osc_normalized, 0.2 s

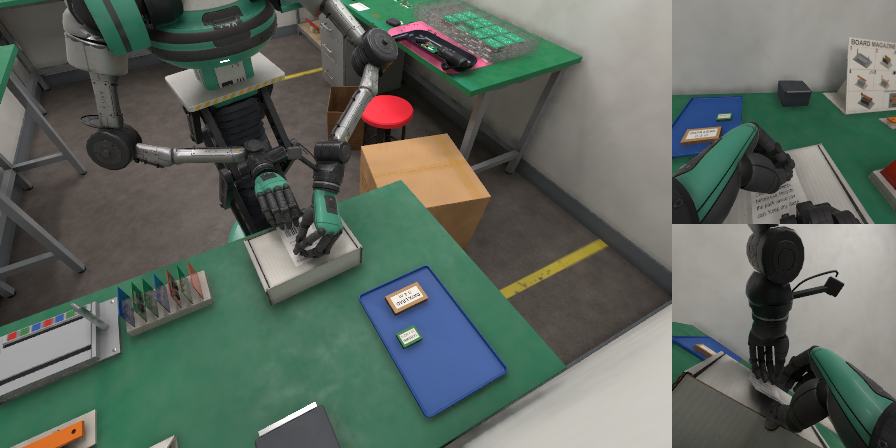R 432 -77 100, 75 -14 -64, 63 -12 77, 25, tips 15 25 124, 21 64 125, 3 65 125, -12 65 122, -28 65 109. L 507 -102 99, -8 -67 -74, -99 13 -1, 0, tips 13 -41 124, 22 -49 125, 4 -51 125, -12 -59 121, -27 -52 109. Base. Camera 903 -268 692, -53 35 -77, 58 81 -3

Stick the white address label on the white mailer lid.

[-0.002, 0.001, 0.002, 0.000, 0.000, 0.000, 0.41, 0.000, 0.000, 0.000, 0.000, 0.000, 0.000, 0.000, 0.000, 0.000, 0.000, 0.000, 0.000, 0.003, 0.009, 0.000, 0.000, 0.000, 0.000, 0.000, 0.000, 0.000, 1.00, 0.000, 0.000, 0.000, 0.000, 0.000, 0.000, 0.000, 0.000, 0.000, 0.000, 0.000, 0.000, 0.000, 0.000, 0.000, 0.000, 0.000, 0.000]
